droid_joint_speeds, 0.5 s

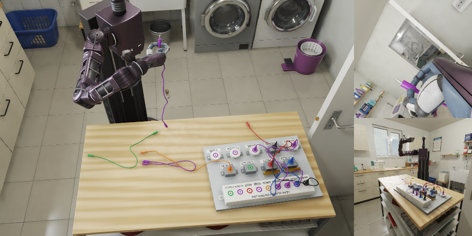R joints 77 47 -39 92 146 -60 49, 447 -81 628, -59 80 8, 81 59 0, 2, tips 16 28 90, 15 47 92, 6 38 52, -9 36 47, -18 35 42. Torso joints 834. Base. Camera 1219 -687 1427, -46 40 -79, 68 73 -3

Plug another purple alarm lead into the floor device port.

[0.00, 0.00, 0.00, 0.00, 0.00, 0.00, 0.00, 1.00, -0.002, -0.002, 0.002, 0.000, 0.000, 0.000, 0.000, 0.000, 0.000, 0.000, 0.000, 0.000, 0.000, 0.000, 0.000, 0.000, 0.083, 0.101, -0.001]
